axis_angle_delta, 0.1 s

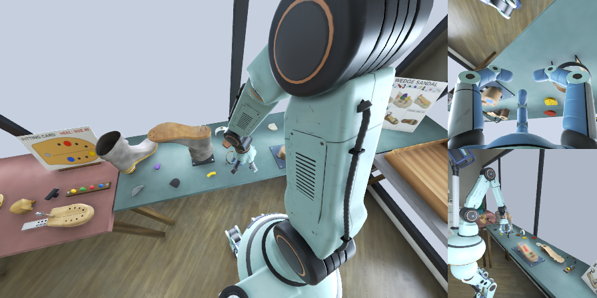R 297 -43 95, -6 -25 -96, 98 15 -10, 36, tips 0 -26 133, 23 13 133, -22 13 133. Base. Camera 37 183 717, 51 -21 -84, -38 -93 0

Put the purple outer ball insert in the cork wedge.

position: 1.0 6.1 0.0; rotation: 0.34 0.19 0.92 8.2; thumb: 0.0 -0.1 0.1; index: 0.0 0.0 0.0; middle: 0.0 0.0 0.0
